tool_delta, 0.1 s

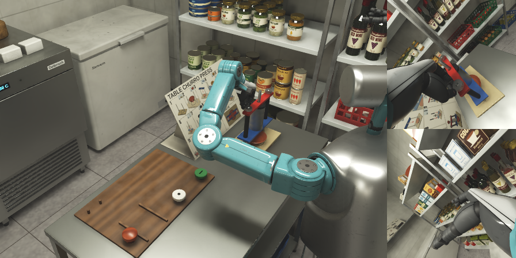R 649 445 1321, -81 -3 58, 58 2 81, 96, tips 15 -12 123, 21 106 124, 4 106 125. L 202 758 1189, -1 100 2, -65 1 -76, 2, tips 9 -39 122, 16 -63 125, 6 -50 122. Base. Camera 991, 0 59 81, 100 0 0

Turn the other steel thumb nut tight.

R501499497500500500500 L507501500499501502498t509476489i504520493m499508495 B500500500
